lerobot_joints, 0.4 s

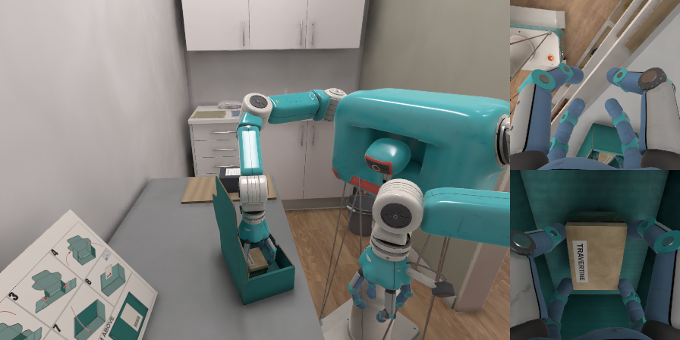R joints 91 31 -106 78 102 -59 -60, 506 -115 845, 1 1 -100, -52 86 0, 76, tips 0 -44 123, 47 0 123, 0 46 123, -44 0 123. L joints 77 56 -76 106 -92 83 116, 447 214 937, 0 1 -100, 63 77 0, 36, tips 0 25 123, 24 0 123, 0 -25 123, -25 0 123. Torso joints 459. Base. Camera 838 394 1374, -51 -76 -40, -83 56 -1
{"right_j1.pos": 91.0, "right_j2.pos": 30.7, "right_j3.pos": -105.8, "right_j4.pos": 77.6, "right_j5.pos": 101.8, "right_j6.pos": -58.8, "right_j7.pos": -60.3, "right_grip.pos": 60, "right_thumb_x.pos": 0.0, "right_thumb_y.pos": -43.7, "right_thumb_z.pos": 123.1, "right_index_x.pos": 46.9, "right_index_y.pos": 0.0, "right_index_z.pos": 123.1, "right_middle_x.pos": 0.0, "right_middle_y.pos": 45.8, "right_middle_z.pos": 123.4, "right_ring_x.pos": -44.4, "right_ring_y.pos": 0.0, "right_ring_z.pos": 123.1, "left_j1.pos": 77.1, "left_j2.pos": 56.2, "left_j3.pos": -75.5, "left_j4.pos": 105.8, "left_j5.pos": -92.0, "left_j6.pos": 82.8, "left_j7.pos": 115.8, "left_grip.pos": 29, "left_thumb_x.pos": 0.0, "left_thumb_y.pos": 24.8, "left_thumb_z.pos": 122.9, "left_index_x.pos": 24.5, "left_index_y.pos": 0.0, "left_index_z.pos": 123.3, "left_middle_x.pos": 0.0, "left_middle_y.pos": -24.7, "left_middle_z.pos": 123.2, "left_ring_x.pos": -24.7, "left_ring_y.pos": 0.0, "left_ring_z.pos": 123.2, "t1.pos": 459.2, "forward.pos": 0.0, "left.pos": 0.0, "turn_left.pos": 0.0}

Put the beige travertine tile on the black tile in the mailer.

{"right_j1.pos": 91.2, "right_j2.pos": 30.8, "right_j3.pos": -105.7, "right_j4.pos": 77.8, "right_j5.pos": 101.9, "right_j6.pos": -59.0, "right_j7.pos": -60.2, "right_grip.pos": 71, "right_thumb_x.pos": 0.0, "right_thumb_y.pos": -51.0, "right_thumb_z.pos": 123.2, "right_index_x.pos": 51.4, "right_index_y.pos": 0.0, "right_index_z.pos": 123.3, "right_middle_x.pos": 0.0, "right_middle_y.pos": 51.8, "right_middle_z.pos": 123.6, "right_ring_x.pos": -51.5, "right_ring_y.pos": 0.0, "right_ring_z.pos": 123.2, "left_j1.pos": 77.1, "left_j2.pos": 56.2, "left_j3.pos": -75.5, "left_j4.pos": 105.8, "left_j5.pos": -92.0, "left_j6.pos": 82.8, "left_j7.pos": 115.8, "left_grip.pos": 29, "left_thumb_x.pos": 0.0, "left_thumb_y.pos": 25.0, "left_thumb_z.pos": 123.0, "left_index_x.pos": 24.8, "left_index_y.pos": 0.0, "left_index_z.pos": 123.4, "left_middle_x.pos": 0.0, "left_middle_y.pos": -25.0, "left_middle_z.pos": 123.3, "left_ring_x.pos": -25.1, "left_ring_y.pos": 0.0, "left_ring_z.pos": 123.3, "t1.pos": 459.2, "forward.pos": 0.0, "left.pos": 0.0, "turn_left.pos": 0.0}
